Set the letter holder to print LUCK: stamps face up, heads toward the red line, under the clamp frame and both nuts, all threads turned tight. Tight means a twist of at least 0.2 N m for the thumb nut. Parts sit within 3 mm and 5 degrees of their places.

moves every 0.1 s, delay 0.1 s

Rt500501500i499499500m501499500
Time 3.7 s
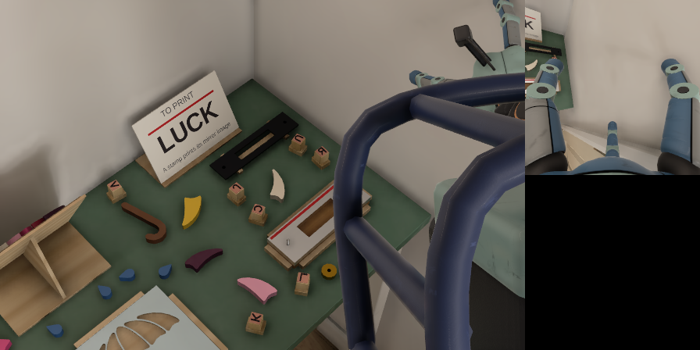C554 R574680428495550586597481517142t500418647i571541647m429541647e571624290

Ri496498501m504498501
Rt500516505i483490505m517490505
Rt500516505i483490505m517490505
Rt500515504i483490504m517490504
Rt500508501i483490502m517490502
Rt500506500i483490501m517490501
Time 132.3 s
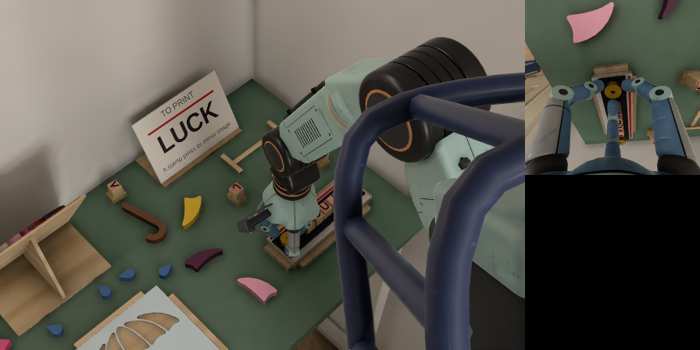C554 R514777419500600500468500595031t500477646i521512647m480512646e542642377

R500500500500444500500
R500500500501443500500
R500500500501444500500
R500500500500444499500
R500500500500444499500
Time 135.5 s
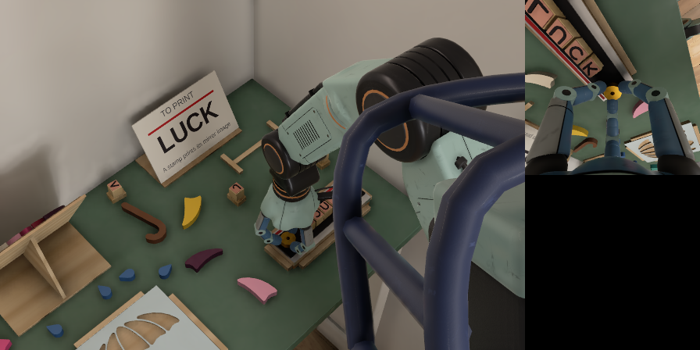C554 R514778419500600500454500411021t500481646i516509646m484509645e542643378

R500500500499556501500
R500500500500556500500
R500500499500557500500t500509496
R500500499500556500500
R500500500499556500500
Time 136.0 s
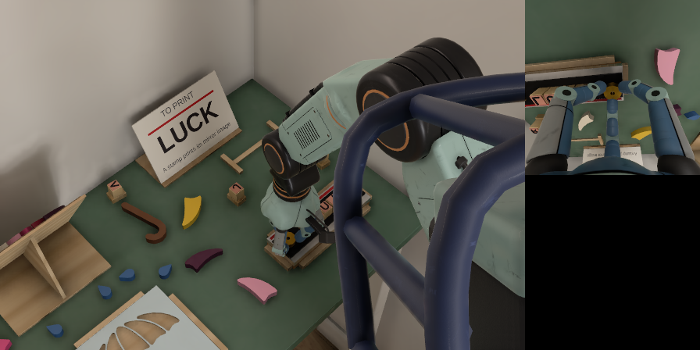C554 R514778419500600500400500496021t500481646i516509646m484509645e542643378

R500500500499556501500
R500500500500557501500
R500500499500557500500
R500500499500556500500
R500500500500556501500
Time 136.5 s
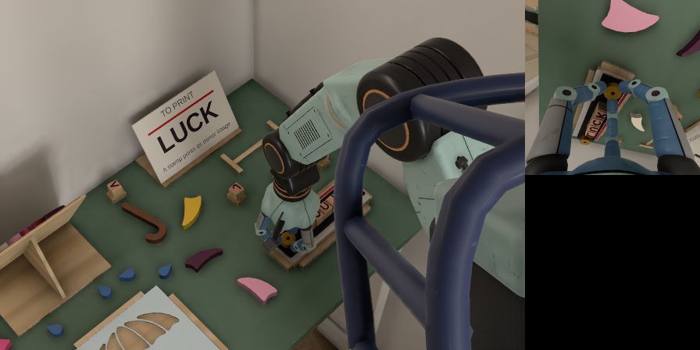C554 R514778419500600500447500585021t500481646i516509646m484509645e542643378

R499500500500557501500
R499500500500556500500
R499500500500557500500
R500500500500556501500
R500500500500556501500
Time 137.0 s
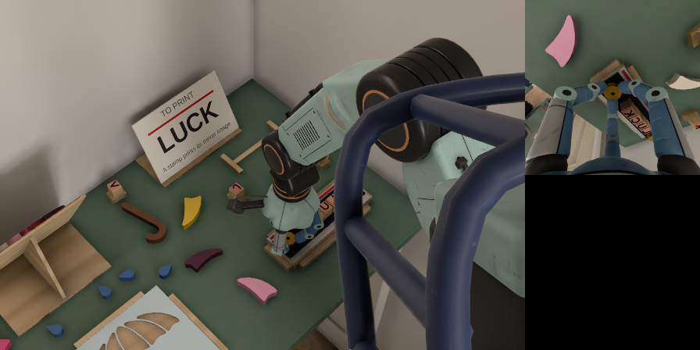C554 R514778419500600500547500588021t500481646i516509646m484509645e542643378

R500500500500557500500
R500500500499556500500i488492493m510494495
R500500500500556501500
R500500500500556500500
R500500500500557500500
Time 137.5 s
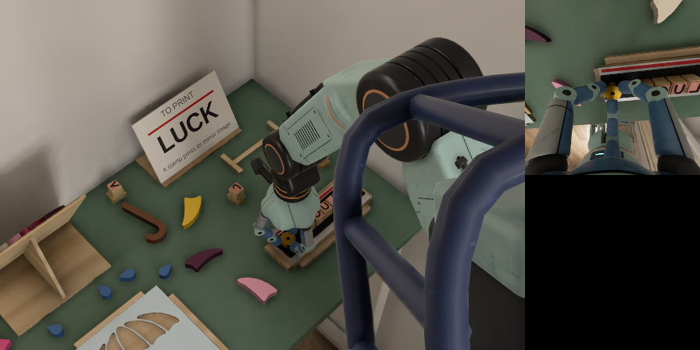C554 R514778419500600500600500503021t500481646i516509646m484509645e542643378

R500500500500554500500
R500500500500544500500
R500500500500531500500
R500500500500516500500
Rt500508497i489493495m508495496
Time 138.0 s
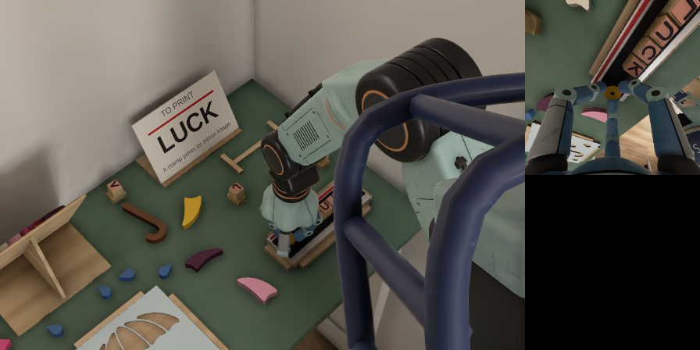C554 R514778419500600500572500431021t500481646i516509646m484509645e541643378

Rt500506498i491495496m506496498
R500500500500500500500
Rt500505498i493496497m505497498
Rt500502499i498498499m502499499
R500499500500498500500t500499500i501500500m499500500
R500497500500487500500t500497500i502501500m498501500
R500495500500474500500
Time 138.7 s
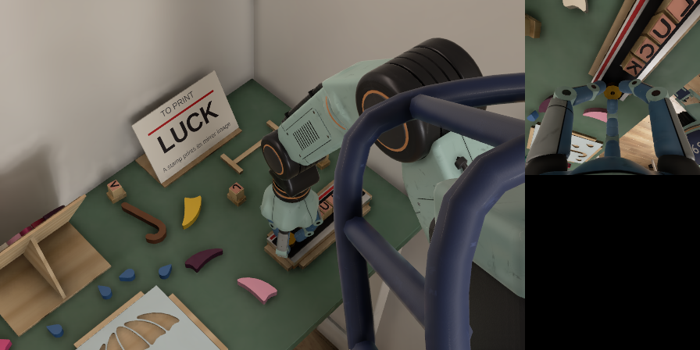C554 R514778419500600500572500431023t500480646i517510646m484509646e542643378

R500495500500460500500m499501499
R500498500500450500500
R500500500500445500500i502501500m499501500
R500500500500444500500t500499500m498501501
R500500500500444500500m498501501
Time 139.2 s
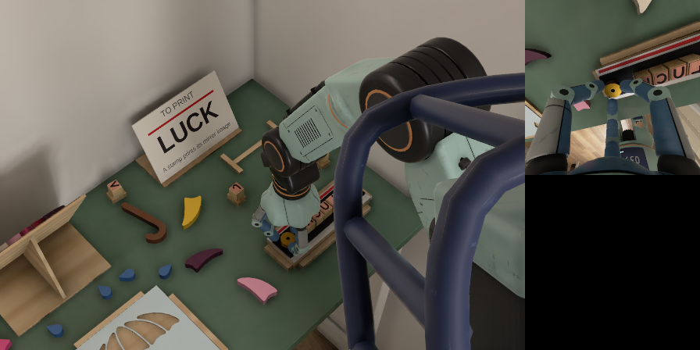C554 R514777419500600500600500500027t500478646i519511646m482510645e542642377

R500500500500444500500
R500500500501444500500
R500500501501444500500
R500500500500444499500
R500501500500444499500
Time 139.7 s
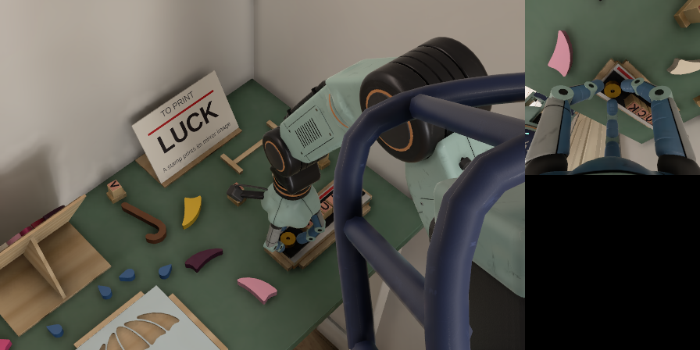C554 R514777419499600500549500587030t500477646i520511646m480511646e542642377

R500500500500444500500
R501500500500444500500
R500500500500444500500
R500500500500443500500
R500500500501444500500
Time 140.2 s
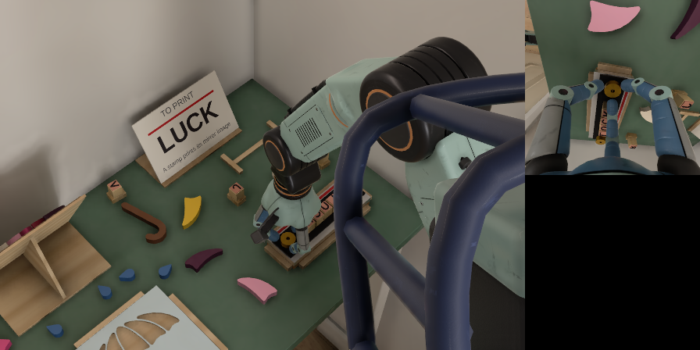C554 R514777419500600500449500586030t500477646i520511646m480511646e542642378

R500500500501444499500
R500500500500444499500
R500500500500444499500
R500500500500444500500
R500500500500443500500
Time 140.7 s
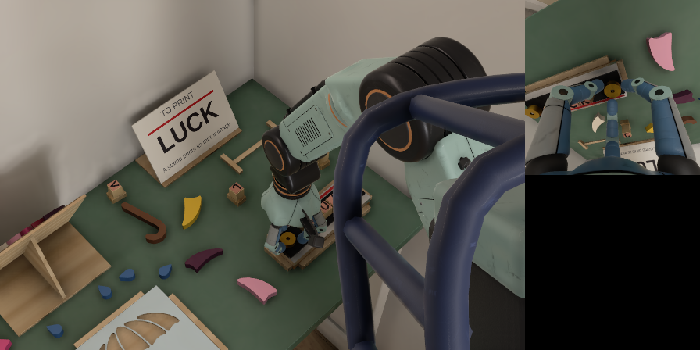C554 R514777419500600500400500499030t500477646i520511646m480511646e542642378

R500500500500444500500
R500500500501444500500
R500500500501444500500
R500500500500444500500
R500500500500443499500
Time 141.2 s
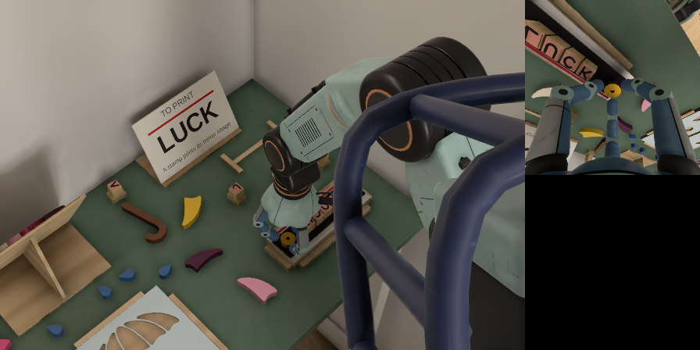C554 R514777419500600500451500413030t500477646i520511646m480511646e542642377

R500501500501446499500
R499502500501457500500
R500503500500470500500
R500502500500484500500
R500500500500494500500
